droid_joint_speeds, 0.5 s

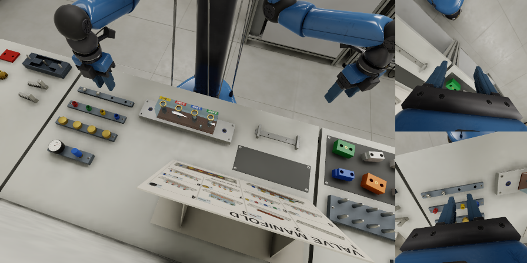R joints 1 0 108 1 -109 -1, 433 -219 942, 0 1 -100, -1 100 1, 28. L joints 59 -3 116 0 -114 -24, 248 494 967, 0 0 -100, -57 82 0, 64. Torso joints 796. Base. Camera 783 180 1534, -43 -11 -90, -30 95 3

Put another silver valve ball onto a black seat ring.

[0.29, 0.00, -0.22, 0.00, 0.22, -0.29, 0.70, 0.00, 0.00, 0.00, 0.00, 0.00, 0.00, 0.32, 0.000, 0.000, 0.000, 0.000]
